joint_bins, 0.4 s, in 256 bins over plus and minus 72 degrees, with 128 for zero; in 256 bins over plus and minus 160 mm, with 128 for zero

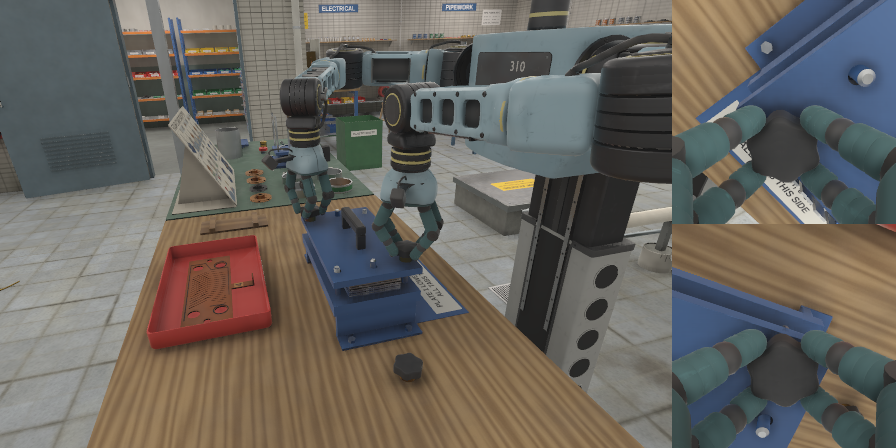R joints 94 33 -98 97 -88 83 -46, 475 -100 991, 0 0 -100, 35 -94 0, 18, tips 20 -17 129, 19 17 130, -19 18 130, -19 -18 130. L joints 92 46 -96 128 -92 85 46, 353 115 991, 0 -1 -100, 81 -59 0, 18, tips 19 16 129, 19 -18 130, -19 -18 130, -19 18 130. Torso joints 748. Base. Camera 600 641 1291, -22 -89 -41, -97 25 -3

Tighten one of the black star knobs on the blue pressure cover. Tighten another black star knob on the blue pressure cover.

132 128 124 128 131 126 216 7 128 128 128 128 128 128 128 128 128 128 128 128 131 127 127 127 130 128 39 7 128 128 128 128 128 128 128 128 128 128 128 128 126 128 128 128
